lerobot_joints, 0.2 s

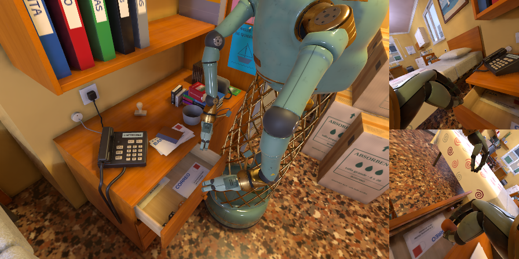R joints 57 -16 17 60 -12 19 -52, 269 40 231, -5 -11 -99, 42 90 -12, 19, tips 12 21 104, 18 52 105, 3 53 105. L joints 47 34 18 70 -45 78 29, 315 261 283, 41 -41 -82, -90 -32 -29, 5, tips 13 -30 105, 18 -48 106, 4 -49 106. Torso joints 721. Camera 457 605 874, -17 -71 -68, -98 16 7
{"right_j1.pos": 57.5, "right_j2.pos": -15.8, "right_j3.pos": 17.1, "right_j4.pos": 59.8, "right_j5.pos": -11.8, "right_j6.pos": 18.7, "right_j7.pos": -52.4, "right_grip.pos": 23, "right_thumb_x.pos": 11.7, "right_thumb_y.pos": 21.4, "right_thumb_z.pos": 104.1, "right_index_x.pos": 17.8, "right_index_y.pos": 52.5, "right_index_z.pos": 105.0, "right_middle_x.pos": 2.9, "right_middle_y.pos": 52.8, "right_middle_z.pos": 105.2, "left_j1.pos": 46.8, "left_j2.pos": 34.1, "left_j3.pos": 18.0, "left_j4.pos": 70.5, "left_j5.pos": -45.1, "left_j6.pos": 78.2, "left_j7.pos": 28.8, "left_grip.pos": 7, "left_thumb_x.pos": 12.8, "left_thumb_y.pos": -30.4, "left_thumb_z.pos": 104.6, "left_index_x.pos": 17.8, "left_index_y.pos": -48.3, "left_index_z.pos": 105.6, "left_middle_x.pos": 3.6, "left_middle_y.pos": -48.6, "left_middle_z.pos": 105.6, "t1.pos": 721.5}

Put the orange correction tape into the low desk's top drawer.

{"right_j1.pos": 59.7, "right_j2.pos": -16.3, "right_j3.pos": 16.6, "right_j4.pos": 63.0, "right_j5.pos": -11.0, "right_j6.pos": 20.0, "right_j7.pos": -51.8, "right_grip.pos": 5, "right_thumb_x.pos": 12.7, "right_thumb_y.pos": 40.3, "right_thumb_z.pos": 98.2, "right_index_x.pos": 17.3, "right_index_y.pos": 40.5, "right_index_z.pos": 100.3, "right_middle_x.pos": 3.5, "right_middle_y.pos": 46.3, "right_middle_z.pos": 103.0, "left_j1.pos": 48.3, "left_j2.pos": 35.6, "left_j3.pos": 18.5, "left_j4.pos": 73.3, "left_j5.pos": -46.1, "left_j6.pos": 78.2, "left_j7.pos": 27.2, "left_grip.pos": 6, "left_thumb_x.pos": 12.8, "left_thumb_y.pos": -30.6, "left_thumb_z.pos": 104.7, "left_index_x.pos": 17.8, "left_index_y.pos": -47.9, "left_index_z.pos": 105.9, "left_middle_x.pos": 3.6, "left_middle_y.pos": -48.3, "left_middle_z.pos": 105.6, "t1.pos": 699.5}
